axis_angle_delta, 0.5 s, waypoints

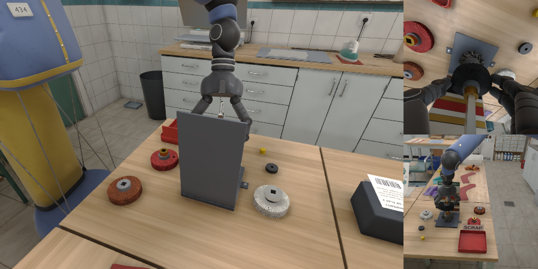R 897 -258 143, 6 -37 -93, 99 15 0, 81, tips 0 -52 176, 15 51 178, -15 53 178. Camera 951 -726 460, -18 82 -54, 98 22 1

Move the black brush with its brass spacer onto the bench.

position: 0.1 0.5 16.7; rotation: -0.11 0.96 -0.26 0.2; gripper: 6.6; thumb: 0.0 1.5 -0.2; index: 0.0 -1.1 -0.1; middle: 0.0 -1.3 -0.1
